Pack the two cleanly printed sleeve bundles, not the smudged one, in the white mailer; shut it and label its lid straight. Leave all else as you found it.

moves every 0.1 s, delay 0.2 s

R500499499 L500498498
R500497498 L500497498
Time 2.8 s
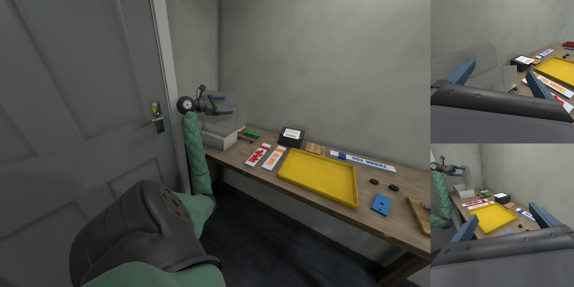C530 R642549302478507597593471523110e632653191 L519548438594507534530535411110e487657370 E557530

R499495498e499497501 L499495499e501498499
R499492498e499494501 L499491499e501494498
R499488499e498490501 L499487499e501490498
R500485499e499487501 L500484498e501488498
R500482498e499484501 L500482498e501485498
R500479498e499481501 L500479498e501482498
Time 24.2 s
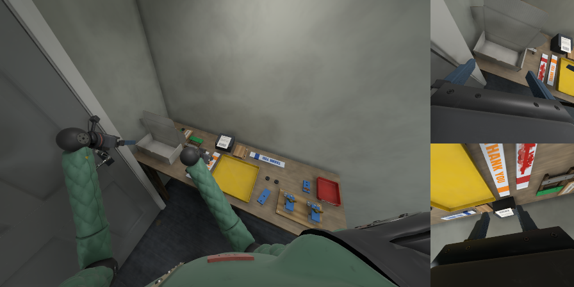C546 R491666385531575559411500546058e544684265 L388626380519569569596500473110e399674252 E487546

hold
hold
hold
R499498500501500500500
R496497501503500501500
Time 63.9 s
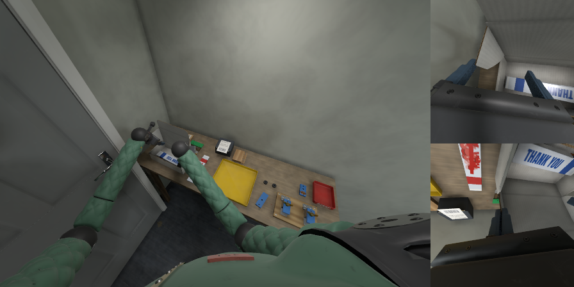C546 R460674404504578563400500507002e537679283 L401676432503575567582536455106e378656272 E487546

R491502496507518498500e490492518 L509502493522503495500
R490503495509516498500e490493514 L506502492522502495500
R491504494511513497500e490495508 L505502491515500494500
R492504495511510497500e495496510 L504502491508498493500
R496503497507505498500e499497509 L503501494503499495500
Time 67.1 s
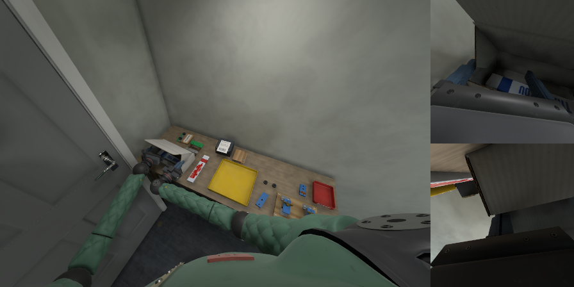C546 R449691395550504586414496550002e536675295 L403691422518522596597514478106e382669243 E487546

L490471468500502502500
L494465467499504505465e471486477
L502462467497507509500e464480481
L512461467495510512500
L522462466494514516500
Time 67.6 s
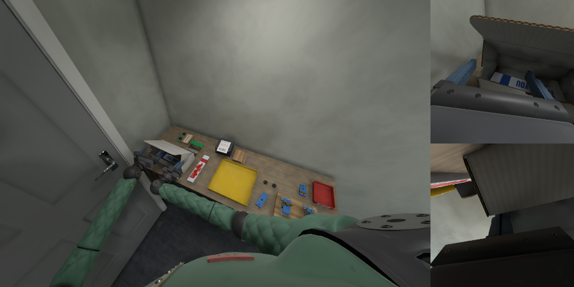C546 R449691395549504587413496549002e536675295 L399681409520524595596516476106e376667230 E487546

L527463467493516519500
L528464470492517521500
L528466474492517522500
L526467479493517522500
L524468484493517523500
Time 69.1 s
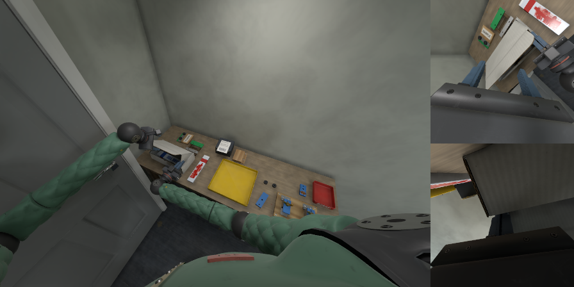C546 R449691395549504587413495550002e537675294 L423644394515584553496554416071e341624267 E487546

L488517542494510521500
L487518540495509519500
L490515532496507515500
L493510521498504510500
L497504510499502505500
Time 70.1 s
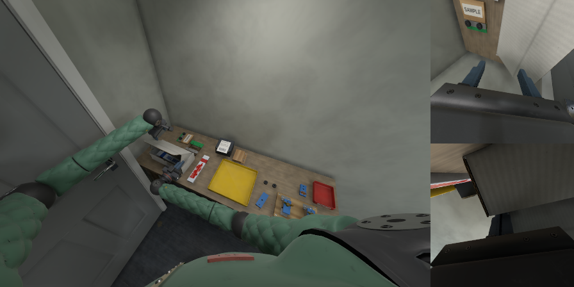C546 R449691395549504587413496550002e537675294 L415656421483590540454528416071e352614296 E487546

hold
L501499500
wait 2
L501498497
L496500489500499501500
L491503480500498500500
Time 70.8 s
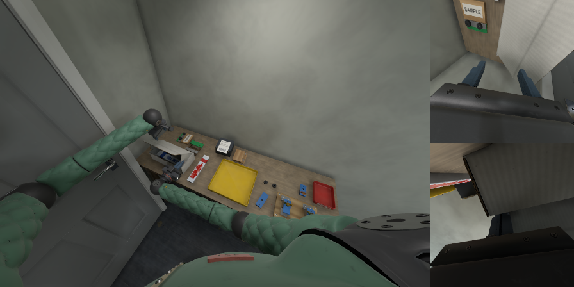C546 R449691395549504587413496550002e537675294 L415656422483590540454529416071e353614296 E487546

L490507478500498500500
L492509482
L495513486
L496515489e499509490
L497517491
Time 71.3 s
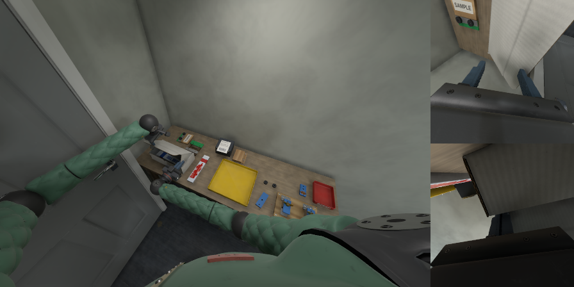C546 R449691395549504587413495549002e537675294 L410660413482590540455528415071e348615290 E487546

L498520493
L499521496
L500521499
L502520502
L504520505501500500497
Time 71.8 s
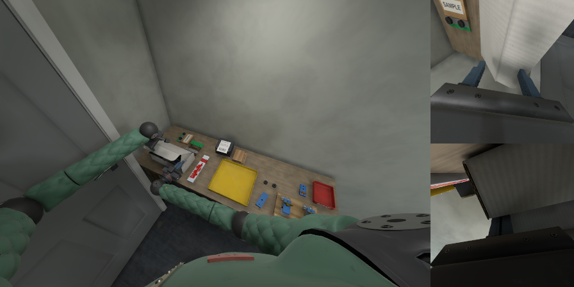C546 R449691395549502587413496549002e537675294 L409669410482590539455528415071e347619285 E487546

L505517507
L505515508501500500496
L505513508
L506511508500500500493
L505508507
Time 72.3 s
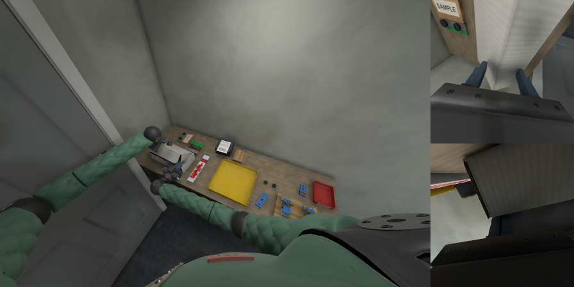C546 R449691395550503587413496550002e537675294 L410677413482590540455528415064e350622286 E487546

L505505506
L503503503
hold
hold
R500497499501499500513
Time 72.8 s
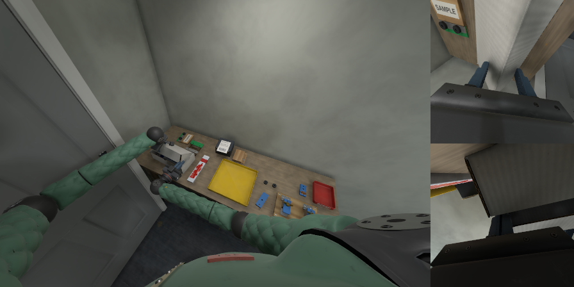C546 R449691395550504586414496550002e536675294 L411680416482590539455528415057e353623289 E487546

hold
hold
L503501500
hold
R501498499
R500498496 L503501500501500499493
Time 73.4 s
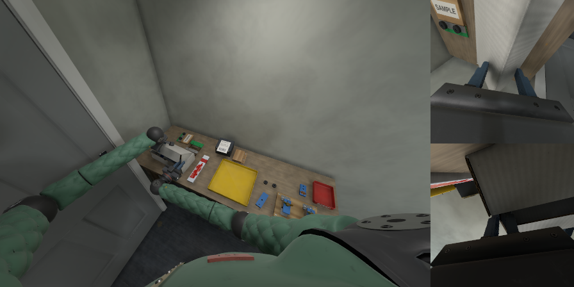C546 R449691395550504587413496550015e536675294 L411681416481590539455528415058e353623289 E487546

R492497482 L504501502500501499500
R484495467500499500515 L504502503500502500500
R484488464498497497500 L505503504
R493481473496495493500 L505503504500501500500
R505473485493492488500e520503504 L505505502502501498500
R516469497491490483500 L503508499505501497500
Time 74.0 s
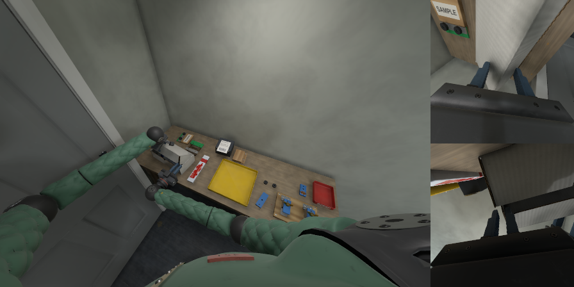C546 R445689385548504588412498548018e535677289 L412680417482590540454528416053e353623289 E487546

R520475505492491484500 L501506498506500496500
R512488503496496491500
R504496501 L501501499
hold
hold
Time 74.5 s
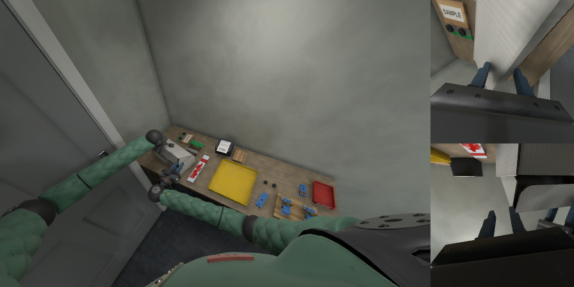C546 R449678383537506593409524535030e549678291 L412683417486588545454535418051e352625286 E487546

hold
L501498499
hold
hold
hold
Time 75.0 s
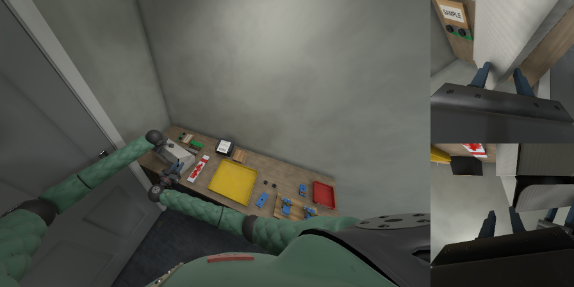C546 R449678383538506592410524535030e549678291 L412683417486588545454535418052e352625286 E487546

hold
R510493504496497494500 L501503499503500498500
R521489510492493487500 L500507499506500497500
R532491515490491481500 L499510497509500495500
R537496517490491479500e543494518 L500509497510500495500
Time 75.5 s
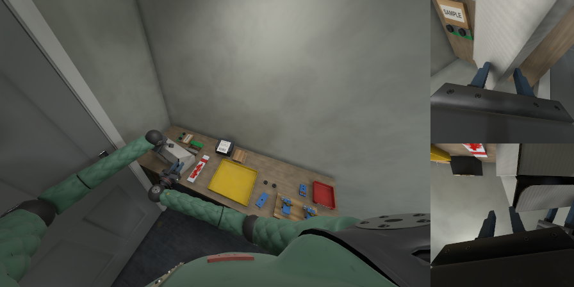C546 R450677383536506593410527534030e550678292 L412683417487588547455537419052e352625285 E487546

R541503519490493477500e544492520 L500510496510500495500
R543509521489494476500e544490519 L500511496508500495510
R544514521488494476500e542489516 L499512494499500500500
R544516520489495476500e541488515 L497513491488500506518
R545518519489496476500e538487515 L496511490483500509500
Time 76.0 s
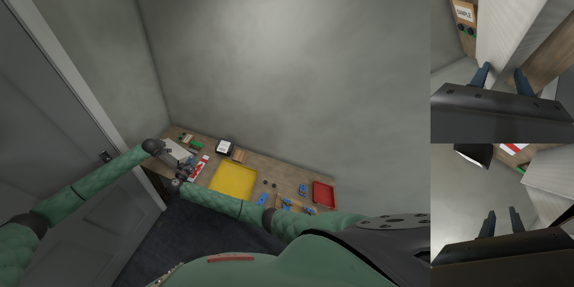C546 R469677393527512596425565512030e574675300 L411686417494579561459554426054e348629276 E487546

R547518519488497475500e536486514 L497503492484500509507
R548518517488498475500e533485513 L497504491486500508500
R547517514488498476500e530485512 L497507491488500507500
R542514511489499478500e525486511 L498509493491500505500
R537511509490500480500e519488510 L499510495493500503500
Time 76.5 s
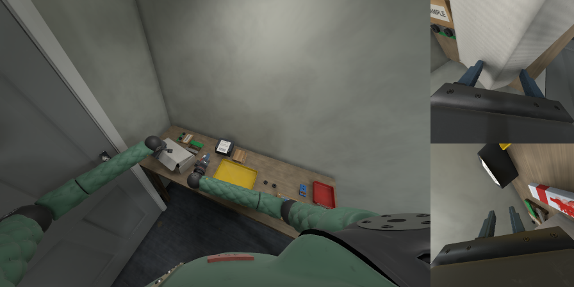C546 R492687403527521594460591491030e595668306 L408691412484589542454531417080e350626282 E487546

R527507506492500485500e512492508 L500511497496500502500
R517503504495500491500e505495506 L500510499
R509501501e500498504
R503500500499501499500e497500503 L500504499
hold
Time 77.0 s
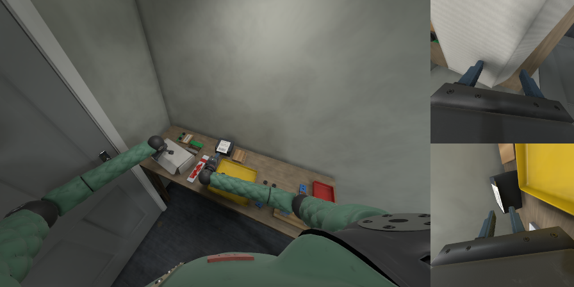C546 R508693408533526591490597476030e605663309 L407696410479592534452521414079e352626285 E487546

L501503499
hold
hold
L499498497
L498493496499500500506
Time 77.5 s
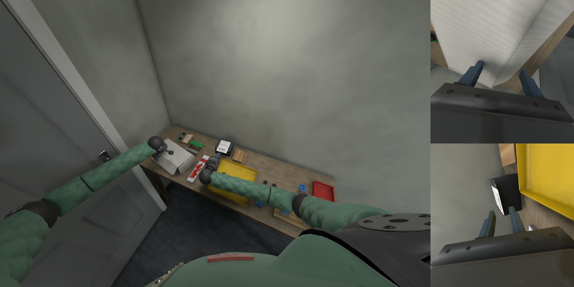C546 R509693408534526590491596475030e605663310 L407696410480592534453521415079e352626285 E487546

L496483497500501497500
L495475500502503493500
L495475503506505486500
L497481504509506481500
L497487498514506478500
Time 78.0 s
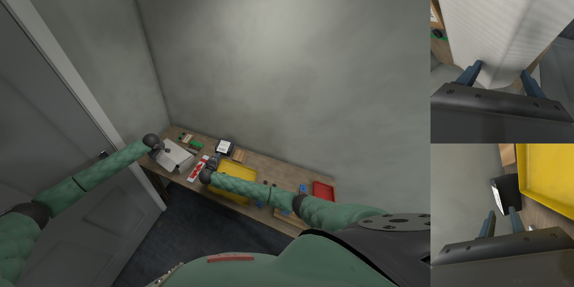C546 R509693408534526590491596475030e606662309 L406689409487592536452526416085e348624282 E487546

L497494489517504478500
L495504479521502481500
R501499499 L495513473525501485500
L498522474526499491500
L500526479524498495500
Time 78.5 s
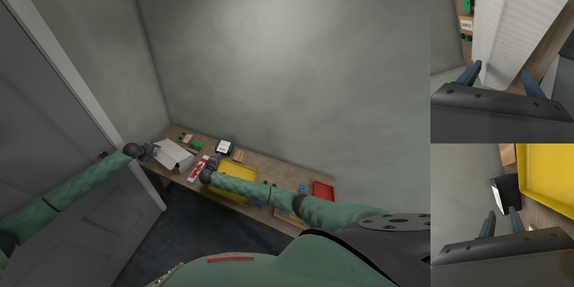C546 R509693408534526590491596475030e606662310 L403687405521576561462564433085e338625262 E487546

L503524486518499497500
L502518492512499499500e524533476
L501508497507499500500e518523488
Le510511497
hold
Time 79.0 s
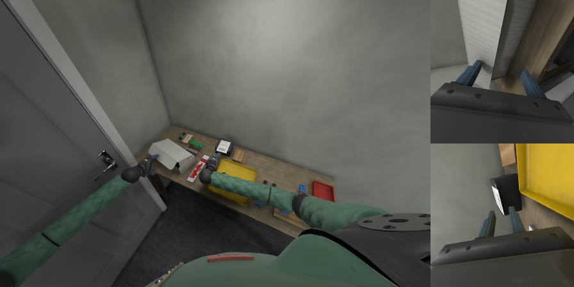C546 R509693409534526590491596475030e606663310 L403697398525551582468585457085e344640239 E487546

hold
R496497495500498497500 L504495501500500501513
R489495491499496492497 L507490505e506505509
R479493483497493486500 L511482510e507505514
R470492477495490480500 L514478514e506503518
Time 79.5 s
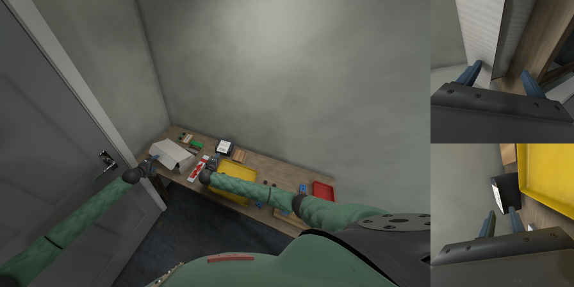C546 R507693407533525591495597475030e606663310 L403697399524550583468585458085e346643237 E487546

R464491472494489476500 L515476517
R460492469495489474500 L515478518
R457494466495491474500e470501514 L512481515
R457496466496493474500e465502514 L507482510
R456497466496494475500e460504511 L505480505
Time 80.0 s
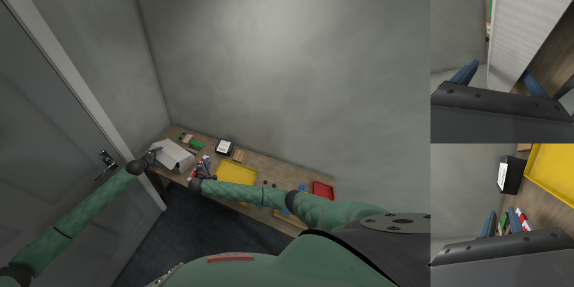C546 R489689394526521594537588470027e599662315 L410686407524550583468585458098e349644244 E487546

R454499465496495475500e454511498 L504474503
R454500467496498475500e448522478 L504472503
R453501468496500475500e442529461 L505473504
R453502472495502475500e436528454 L506474505
R453501477494505475500e429523452 L506474506
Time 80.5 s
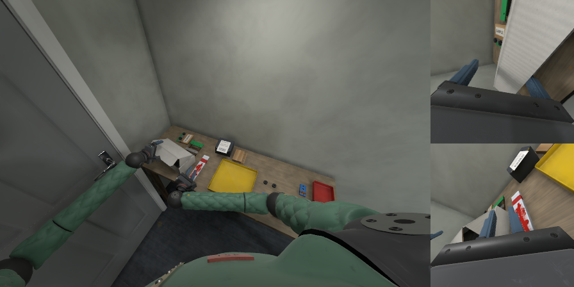C546 R466689377528516595574559468027e579667314 L412675410524550583468585458098e349642248 E487546

R455500485493508476500e423514456 L505484503
R457499493492511477500e422501475 L503494501
R462497503491513479500
R470495511492513483500
R480495512493511488500e450482515
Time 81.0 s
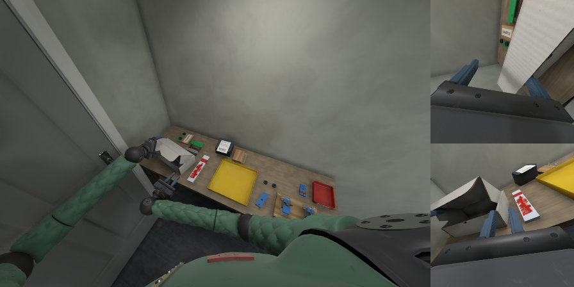C546 R442690369546512588586518452027e543677293 L414668412524550583468585458098e348641252 E487546

R490495509495507493500e468485515
R497496504e483491510
R500497501499501500500
hold
R501498499
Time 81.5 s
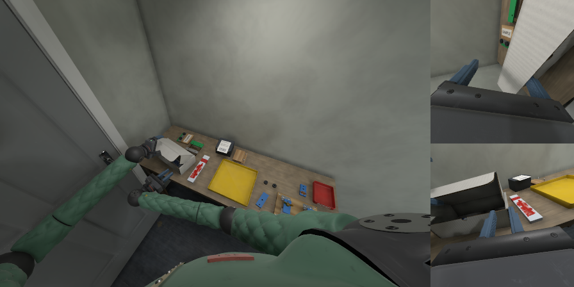C546 R434689373560510579580500440027e524670298 L414668412524550583468585458098e349641252 E487546

R501499500
R504499504501500500500 L501497500
R509500509501500499500e498501497 L502495501
R515501516502500498500e501503495 L503494501
R520503522502500498500e503504493 L503495501
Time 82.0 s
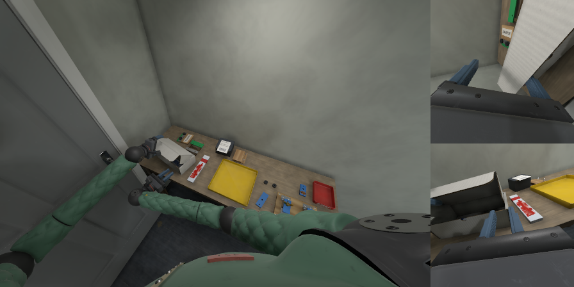C546 R435689374560510579580500439027e524670299 L414668412524550583468585458098e349641252 E487546

R523502526503500499500e504502496 L503496500
R522502526502500499500e502502495
R520502524e500502494
R519501522e501501499
R516499519
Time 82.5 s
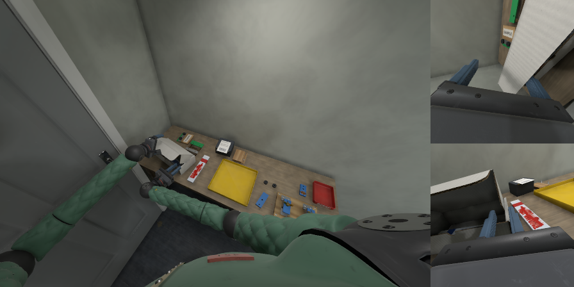C546 R445691387561506579579500439027e527673295 L415666413524550583468585458098e349640253 E487546

R514500517
R510500511
R507499507
hold
R502498500
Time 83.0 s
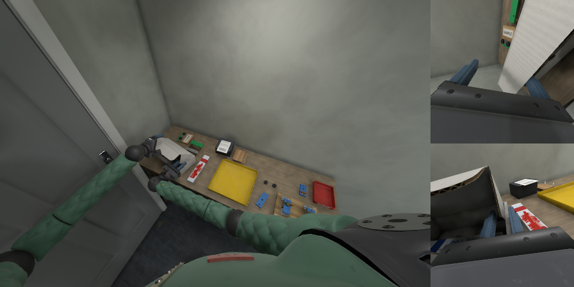C546 R451691395561506579579500439027e531673296 L415666413524550583468585458098e349640253 E487546

R501498499501500500473
hold
hold
hold
hold
hold
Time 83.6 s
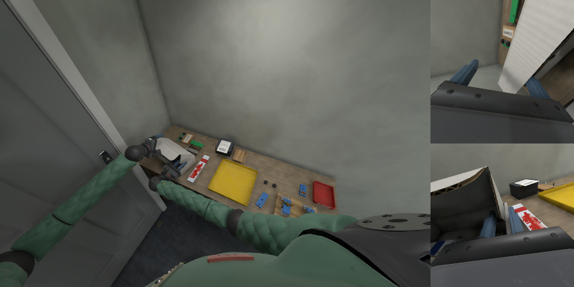C546 R452691396561505579579500439027e531673296 L415666413524550583468585458098e349640253 E487546

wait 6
R502498499
hold
R502498499500500500500
hold
hold
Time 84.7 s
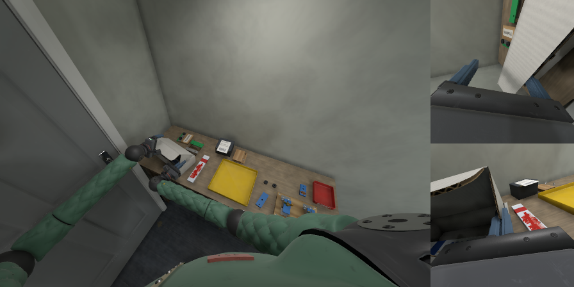C546 R452691396561505579580500439002e531673296 L415666413524550583468585458098e349640253 E487546

L498495494499500500500
L494491489498500501500
L490487485496500504500
L490487485493500506492
L493491491489500509500
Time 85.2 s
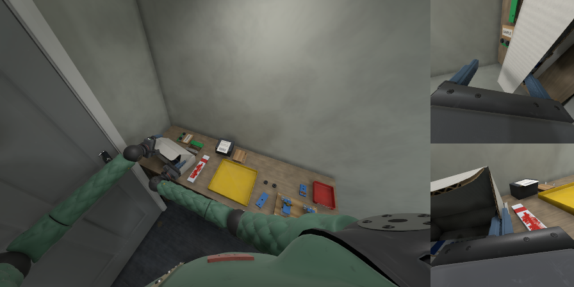C546 R452691396560505580580500440002e532673296 L413665411524552582467584457098e347639251 E487546

L498497500485499512481
L502501507483499514500
L503502511481499516492
L504505513480500517500
R501498499 L505508514480500517500
